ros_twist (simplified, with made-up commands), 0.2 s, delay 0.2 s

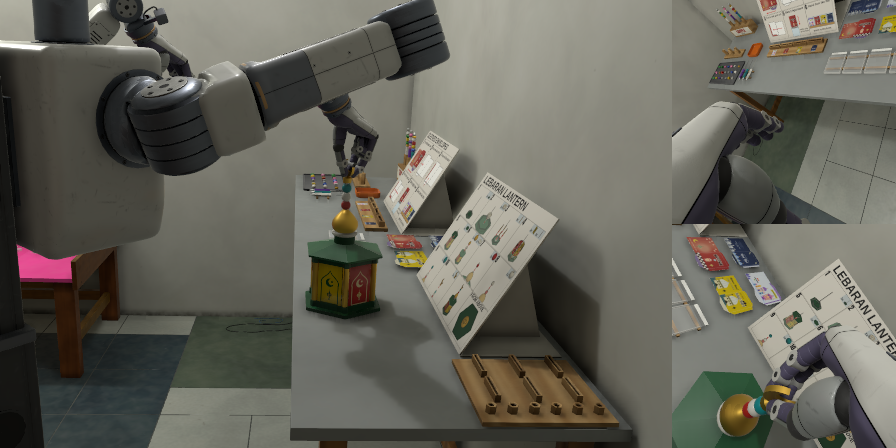R 601 -79 286, -2 6 -100, 96 -27 -4, 1, tips 15 38 124, 24 54 125, 7 55 125, -10 43 56, -22 42 51. L 502 368 404, 0 0 -100, -100 0 0, 96, tips 15 12 123, 21 -106 124, 4 -106 125, -13 -107 122, -28 -104 102. Base. Camera -420 -868 528, 75 60 -27, 63 -77 4

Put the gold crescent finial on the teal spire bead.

right_twist: {linear: {x: 0.000, y: 0.000, z: 0.000}, angular: {x: 0.00, y: 0.00, z: 0.00}}
right_gripper: {position: 0.000}
right_thumb: {thumb_x: 0.000, thumb_y: 0.000, thumb_z: 0.000}
right_index: {index_x: 0.000, index_y: 0.000, index_z: 0.000}
right_middle: {middle_x: 0.000, middle_y: 0.000, middle_z: 0.000}
right_ring: {ring_x: 0.000, ring_y: 0.000, ring_z: 0.000}
right_little: {little_x: 0.000, little_y: 0.000, little_z: 0.000}
left_twist: {linear: {x: 0.000, y: 0.000, z: 0.000}, angular: {x: 0.00, y: 0.00, z: 0.00}}
left_gripper: {position: 0.096}
left_thumb: {thumb_x: 0.000, thumb_y: 0.000, thumb_z: 0.000}
left_index: {index_x: 0.000, index_y: 0.000, index_z: 0.000}
left_middle: {middle_x: 0.000, middle_y: 0.000, middle_z: 0.000}
left_ring: {ring_x: 0.000, ring_y: 0.000, ring_z: 0.000}
left_little: {little_x: 0.000, little_y: 0.000, little_z: 0.000}
cmd_vel: {linear: {x: 0.000, y: 0.000}, angular: {z: 0.00}}
